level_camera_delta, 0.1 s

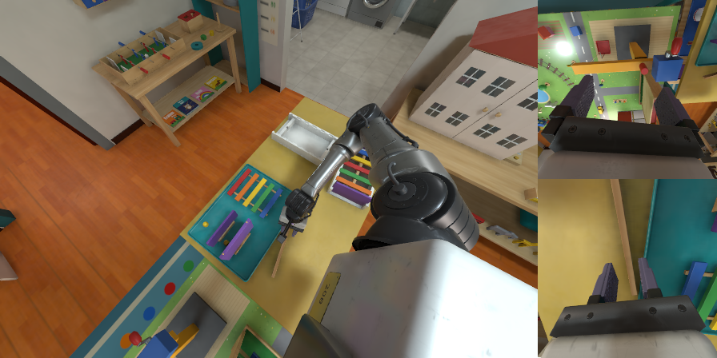R 80 725 126, -12 94 -32, -94 0 35, 35. L -368 466 -279, -4 100 9, 76 -2 65, 94. Base. Head -57 64. Camera 794, 0 90 43, 100 0 0

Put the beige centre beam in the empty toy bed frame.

R490516473500500500500 L500500500 B500500500 E501500
